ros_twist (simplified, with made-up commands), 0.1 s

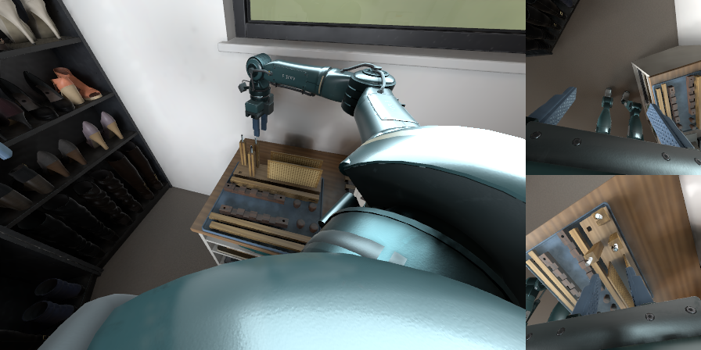R 522 -431 243, -1 1 -100, 29 -96 -1, 40. L 526 169 436, 0 0 -100, 0 -100 0, 110. Base. Head -42 47. Camera 89 -53 610, 51 -46 -73, -67 -74 0

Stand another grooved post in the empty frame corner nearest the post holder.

right_twist: {linear: {x: 0.224, y: 0.088, z: -0.083}, angular: {x: 0.07, y: -0.03, z: 0.73}}
right_gripper: {position: 0.040}
left_twist: {linear: {x: 0.000, y: 0.000, z: 0.000}, angular: {x: 0.00, y: 0.00, z: 0.00}}
left_gripper: {position: 0.110}
cmd_vel: {linear: {x: 0.000, y: 0.000}, angular: {z: 0.00}}
head: {pan: 0.00, tilt: 0.00}
